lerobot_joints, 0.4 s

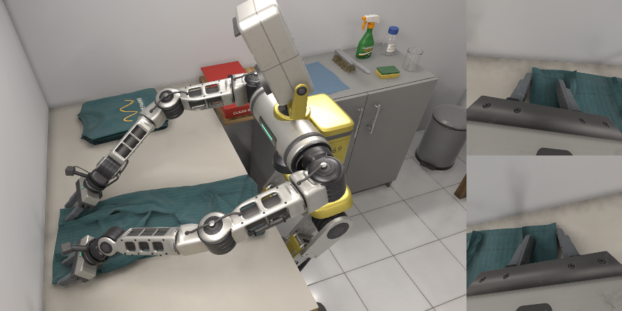R joints 82 18 -109 51 -126 31 62, 729 -158 800, 75 6 -65, 5 -100 -4, 49. L joints 73 4 -87 32 -125 28 33, 748 66 799, 76 -20 -62, -23 -97 3, 50. Torso joints 330. Base. Camera 474 741 1748, -24 -69 -68, -94 34 -1
{"right_j1.pos": 82.5, "right_j2.pos": 18.5, "right_j3.pos": -109.4, "right_j4.pos": 51.5, "right_j5.pos": -126.2, "right_j6.pos": 30.7, "right_j7.pos": 62.1, "right_grip.pos": 45, "left_j1.pos": 73.1, "left_j2.pos": 4.3, "left_j3.pos": -86.7, "left_j4.pos": 32.3, "left_j5.pos": -124.9, "left_j6.pos": 28.3, "left_j7.pos": 32.8, "left_grip.pos": 45, "t1.pos": 329.8, "forward.pos": 0.0, "left.pos": 0.0, "turn_left.pos": 0.0}

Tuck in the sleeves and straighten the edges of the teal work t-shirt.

{"right_j1.pos": 82.3, "right_j2.pos": 17.1, "right_j3.pos": -109.1, "right_j4.pos": 51.1, "right_j5.pos": -127.0, "right_j6.pos": 31.7, "right_j7.pos": 63.2, "right_grip.pos": 27, "left_j1.pos": 73.2, "left_j2.pos": 3.1, "left_j3.pos": -87.1, "left_j4.pos": 32.3, "left_j5.pos": -126.6, "left_j6.pos": 28.8, "left_j7.pos": 35.0, "left_grip.pos": 27, "t1.pos": 329.7, "forward.pos": -0.2, "left.pos": 0.0, "turn_left.pos": 0.0}
